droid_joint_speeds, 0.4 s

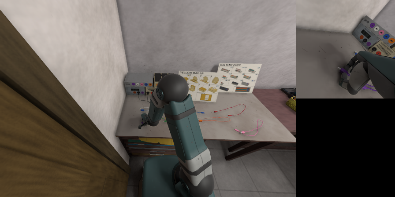R joints -29 35 135 -28 10, 436 231 -4, -4 10 -99, 94 35 0, 1, tips 18 34 106, 18 57 108, 7 44 69. Torso joints 626. Base. Camera 19 176 757, 68 3 -74, 4 -100 0

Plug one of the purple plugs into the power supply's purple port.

[0.02, 0.07, 0.12, -0.36, 0.83, 1.00, 0.000, -0.005, 0.003, 0.000, 0.005, 0.003, 0.000, 0.000, -0.011, 0.000, 0.000, 0.000, 0.000]
